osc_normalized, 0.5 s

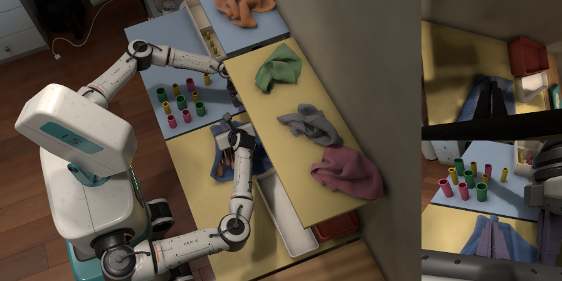R 485 193 62, -3 69 -73, 100 4 0, 4. L 610 146 49, 23 -67 -70, 1 -72 69, 4. Base. Camera 267 -600 1515, 9 46 -88, 93 -35 -9

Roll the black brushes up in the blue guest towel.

[0.038, -0.007, -0.036, 0.010, 0.002, 0.006, 1.00, 0.000, 0.000, 0.000, 0.000, 0.000, 0.000, 1.00, 0.000, 0.000, 0.000]
